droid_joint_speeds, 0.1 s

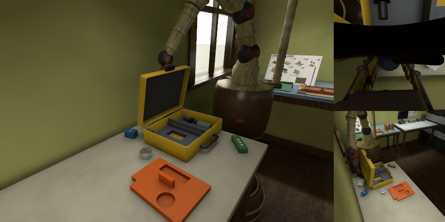R joints 52 19 30 99 3 33 -126, 357 -406 75, 1 3 -100, 95 -33 0, 54. Torso joints 266. Base. Camera 1261 -68 454, -86 -33 -38, -35 94 -2

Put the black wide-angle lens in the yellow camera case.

[0.00, -0.16, -0.07, 0.05, -0.10, 0.12, 0.08, 0.65, 0.000, 0.000, 0.000, 0.00]
